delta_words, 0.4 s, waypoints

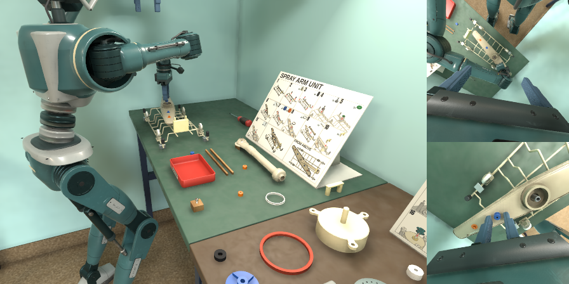R -229 357 1298, 0 100 0, -9 0 -100, 26. L -254 -27 1172, -2 100 1, -76 -2 65, 110. Base. Camera 466, 0 42 91, 100 0 0

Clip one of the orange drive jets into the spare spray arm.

R right 21 up 21 near 30 tipaway 0 open 2 L right 0 B499500500
